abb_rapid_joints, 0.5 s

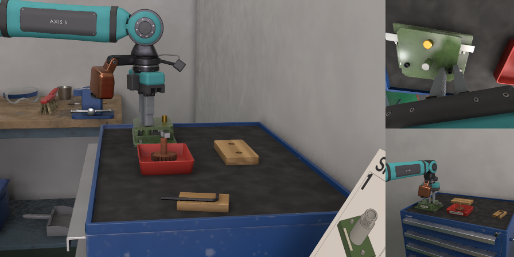R joints 11 4 89 0 87 154, 690 -125 1019, 0 0 -100, 26 -97 0, 16. Camera 493 -1310 1277, 25 94 -23, 97 -25 1
MoveAbsJ [11.2,4.1,88.9,-0.1,86.6,153.7], vmax, fine, tool0;
g_MoveTo 16.2;

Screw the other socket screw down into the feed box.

MoveAbsJ [11.2,4.3,88.7,0.1,87.0,83.2], vmax, fine, tool0;
g_MoveTo 15.6;
